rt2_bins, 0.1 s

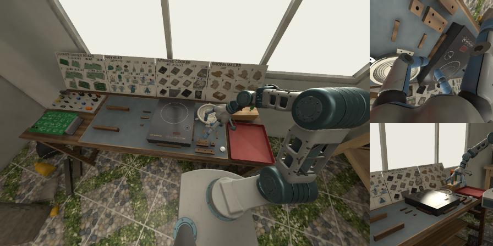R 458 41 148, 11 50 -86, 31 80 51, 27, tips 0 -22 157, 124 0 138, 0 23 157, -124 0 139. Base. Head 3 55. Camera 12 167 760, 57 3 -82, 5 -100 0

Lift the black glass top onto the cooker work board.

0 133 132 129 132 127 133 212 128 128 128 128 128 128 128 128 128 128 128 128 128 128 128 128 128
